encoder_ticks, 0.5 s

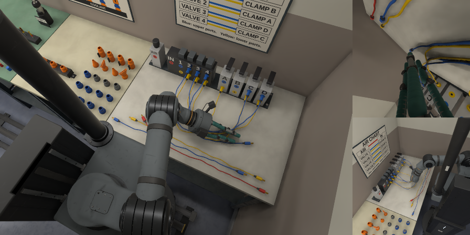R joints -8 -102 87 76 129 -81 94, 344 444 47, 89 18 -43, -42 -9 -90, 27. Torso joints 876. Base. Camera 304 59 979, -22 35 -91, 90 43 -5
1956,888,3037,2909,3517,1125,3123,27,876,0,0,2048

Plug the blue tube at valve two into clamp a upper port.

1976,900,3045,2908,3478,1135,3127,27,876,0,0,2048
